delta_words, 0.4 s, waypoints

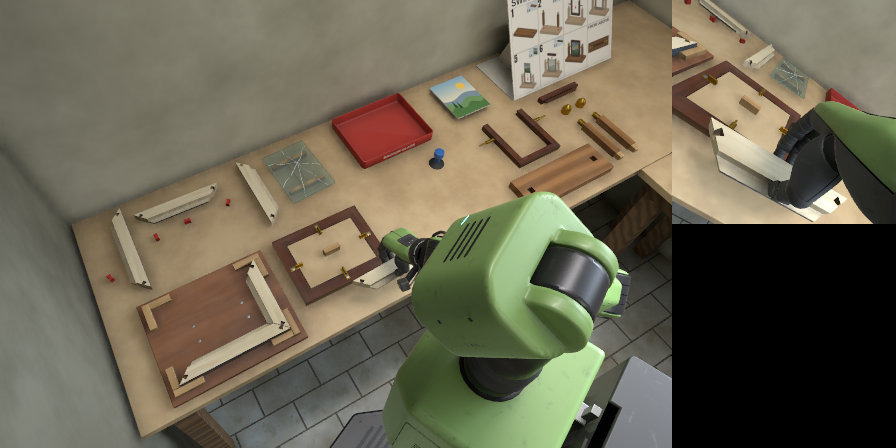R 137 999 539, -2 100 4, -50 -4 87, 23, tips 15 27 124, 24 64 126, 6 65 125, -10 42 56. Base. Camera 1922, 1 84 54, 100 -1 0

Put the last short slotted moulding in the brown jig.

R right 0 tipaway 0 close 15t502519495i498490497m500494498r500500500 B502500513
